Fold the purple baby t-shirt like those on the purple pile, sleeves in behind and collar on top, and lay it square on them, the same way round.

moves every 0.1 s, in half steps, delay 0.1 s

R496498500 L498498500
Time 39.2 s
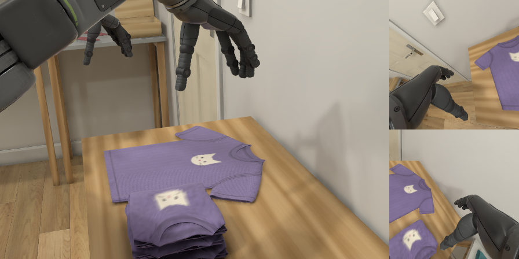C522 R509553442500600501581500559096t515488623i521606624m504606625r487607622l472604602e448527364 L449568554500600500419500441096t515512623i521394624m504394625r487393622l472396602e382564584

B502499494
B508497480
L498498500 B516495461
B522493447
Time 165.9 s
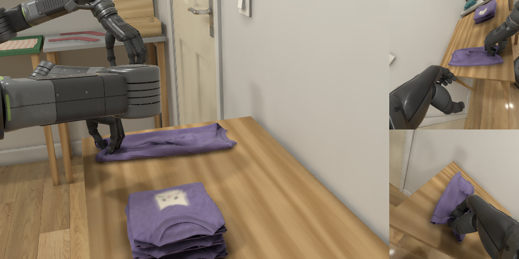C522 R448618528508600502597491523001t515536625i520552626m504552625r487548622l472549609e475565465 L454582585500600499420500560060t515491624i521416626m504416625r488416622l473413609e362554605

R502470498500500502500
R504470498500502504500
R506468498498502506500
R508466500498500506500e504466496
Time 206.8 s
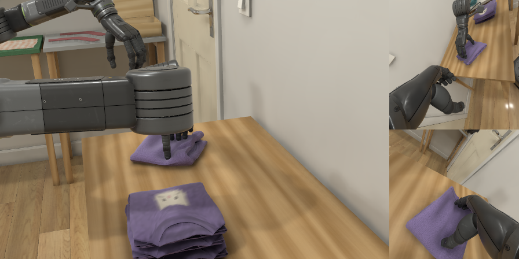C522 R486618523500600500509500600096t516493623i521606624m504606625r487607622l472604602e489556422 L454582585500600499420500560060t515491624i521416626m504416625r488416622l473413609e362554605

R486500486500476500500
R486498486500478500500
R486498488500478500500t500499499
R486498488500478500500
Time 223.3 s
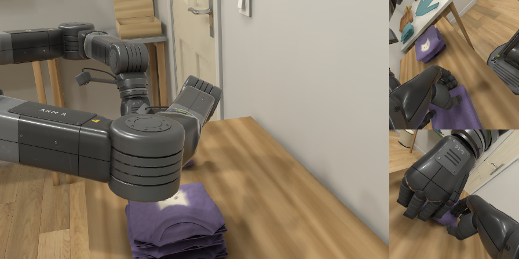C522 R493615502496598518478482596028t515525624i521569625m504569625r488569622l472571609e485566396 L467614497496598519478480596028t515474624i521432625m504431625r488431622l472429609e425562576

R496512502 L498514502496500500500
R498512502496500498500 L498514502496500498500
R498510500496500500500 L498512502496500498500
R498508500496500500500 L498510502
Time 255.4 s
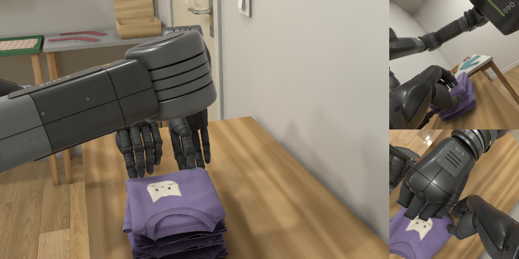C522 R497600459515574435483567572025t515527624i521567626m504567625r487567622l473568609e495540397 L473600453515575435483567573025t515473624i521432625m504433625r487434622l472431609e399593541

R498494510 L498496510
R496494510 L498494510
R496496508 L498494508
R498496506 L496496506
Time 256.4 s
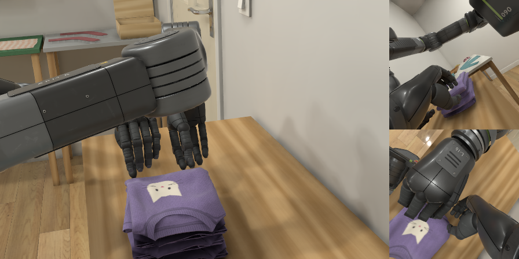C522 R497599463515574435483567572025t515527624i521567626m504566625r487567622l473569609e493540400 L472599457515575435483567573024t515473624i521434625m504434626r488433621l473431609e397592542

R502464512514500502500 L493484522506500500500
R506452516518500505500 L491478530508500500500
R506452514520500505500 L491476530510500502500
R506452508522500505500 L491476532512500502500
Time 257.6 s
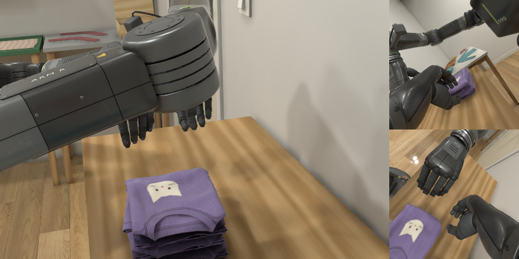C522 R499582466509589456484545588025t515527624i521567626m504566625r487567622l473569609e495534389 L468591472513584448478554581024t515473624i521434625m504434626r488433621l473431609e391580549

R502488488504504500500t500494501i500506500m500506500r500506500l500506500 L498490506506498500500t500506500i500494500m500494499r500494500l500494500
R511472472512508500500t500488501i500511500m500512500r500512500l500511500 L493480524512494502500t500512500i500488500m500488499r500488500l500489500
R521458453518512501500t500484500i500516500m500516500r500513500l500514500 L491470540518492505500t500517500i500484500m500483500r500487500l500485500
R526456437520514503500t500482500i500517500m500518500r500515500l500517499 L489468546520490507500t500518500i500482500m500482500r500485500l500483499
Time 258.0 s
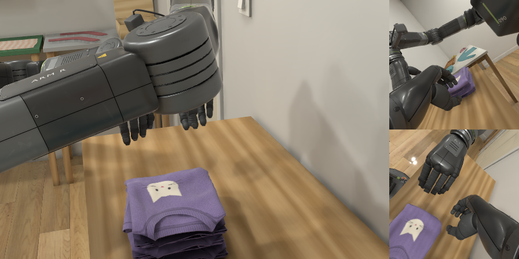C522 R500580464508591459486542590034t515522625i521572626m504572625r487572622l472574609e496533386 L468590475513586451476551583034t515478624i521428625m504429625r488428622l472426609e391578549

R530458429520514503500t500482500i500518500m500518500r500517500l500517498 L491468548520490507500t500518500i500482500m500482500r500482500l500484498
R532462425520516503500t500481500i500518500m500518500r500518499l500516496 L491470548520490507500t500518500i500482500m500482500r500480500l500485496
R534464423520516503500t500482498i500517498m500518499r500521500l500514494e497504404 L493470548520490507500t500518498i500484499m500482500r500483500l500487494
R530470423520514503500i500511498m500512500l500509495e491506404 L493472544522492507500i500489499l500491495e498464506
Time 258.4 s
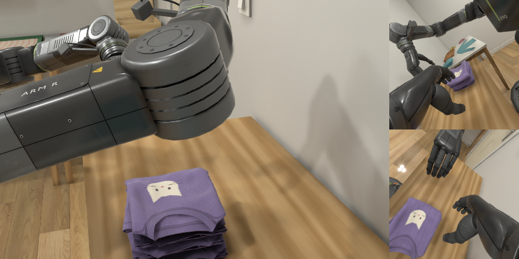C522 R506571451503596472495529596079t515500625i521595626m504594626r487592622l472595607e498534367 L466584485512593464468538587079t515500625i521406625m504406625r488406622l472405607e387571552

R528474425518514501500 L495474542520490507500t500507499r500493500
R526478427514516500500m500502500 L495476542516488506500
R524482431508518500500 L495480540510486506500
R522482435506518498500 L497480540510488506500
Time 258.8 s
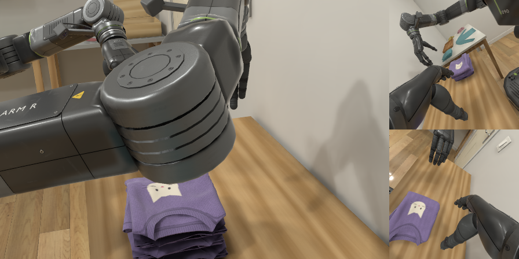C522 R512566437500599484505516599096t515488623i521606624m504606626r487607622l473601604e496536348 L465579495510597477460525588096t515512623i521394624m504394625r488394622l473399604e386565553

R522482433506516498500 L497478540510488506500
R520484431506516498500 L495480538510488506500
R518486431506516498500e474506441 L495482536508486504500
R518486431506516498500e472506443 L497484536508486504500
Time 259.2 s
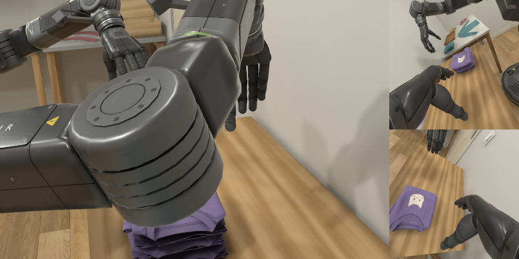C522 R517563424499599489517511598096t515488623i521606624m504606625r487607622l473601604e492538336 L464575503507598484452518586096t515512623i521395624m504394625r488394622l473399604e384562554

R516486432506516498500e473506451 L497484534508488504500
R516488434504514498500e471508451 L497484532508488504500
R514490436504514498500 L497486528508488504500
R514492436506514500500 L499488526508488504500
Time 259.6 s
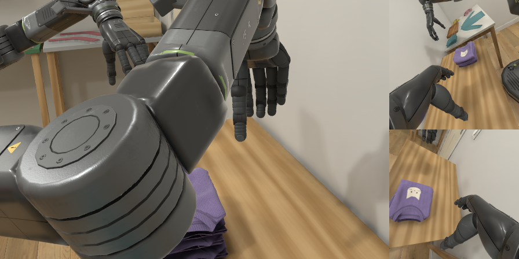C522 R521561410499600493528507596096t515488623i521606624m504606625r487607622l473601604e486539325 L464573511506599490444512582096t515512623i521395624m504394625r488394622l473399604e382560554

R512492438506514500500 L499490526508490506500
R512494440504514498500 L499490524508490504500
R510494444504512498500 L499492520508492504500
R510496446504510498500 L499494518506492504500
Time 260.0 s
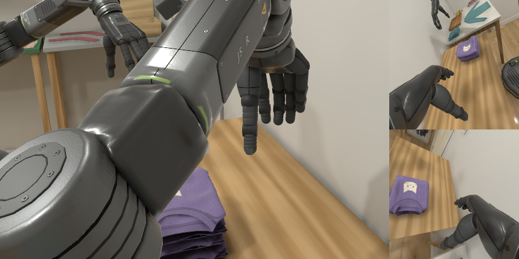C522 R523560398499600497537503593096t515488623i521606624m504606625r487607622l473601604e480542316 L464571516503600495437505578096t515512623i521395624m504394625r488394622l473399604e382558554

R507496450504510498500 L500494516506492504500
R507498456502510500500 L500494514506492502500
R505498468502506500500 L500494512
R502498484
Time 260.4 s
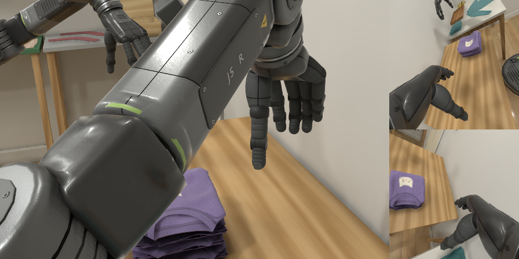C522 R526560388500600499544500590096t515488623i521606624m504606625r487607622l473601604e475545310 L464570520500600499433501574096t515512623i521395624m504394625r488394622l473399604e383557554

hold
L498500500500498500500
hold
L496498498500500500500
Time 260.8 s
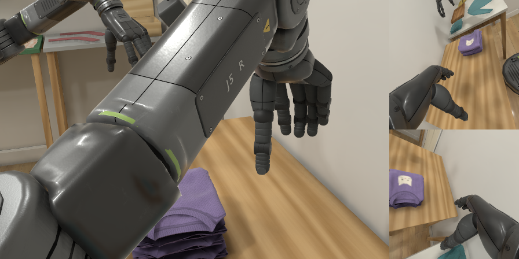C522 R526560386500600500545500589096t515488623i521606624m504606625r487607622l473601604e474545309 L464570521500600500432500573096t515512623i521395624m504394625r488394622l473399604e383556554

hold
L498498500
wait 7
R498498500500502500500
hold
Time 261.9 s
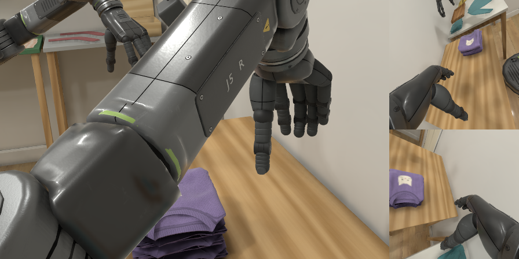C522 R526560386500600500545500589096t515488623i521606624m504606625r487607622l473602604e474545310 L464570521500600500432500573096t515512623i521395624m504394625r488394622l473399604e383557554

hold
hold
hold
hold
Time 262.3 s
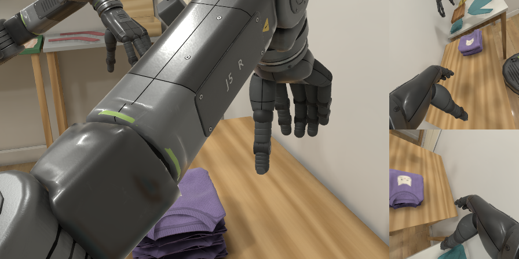C522 R526560386500600500546500589096t515488623i521606624m504606625r487607622l473602603e474545310 L464570521500600500432500573096t515512623i521395624m504394625r488394622l473399604e383557554

hold
hold
hold
hold
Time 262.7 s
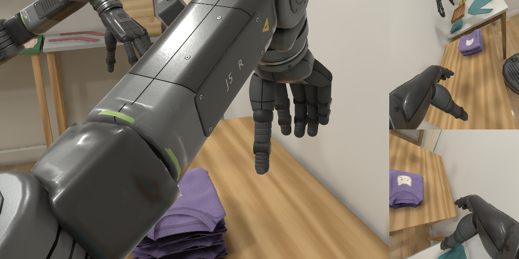C522 R526560386500600500546500589096t515488623i521606624m504606625r487607622l473602603e474545310 L464570521500600500432500573096t515512623i521395624m504394625r488394622l473399604e383557554

hold
hold
hold
hold
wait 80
done
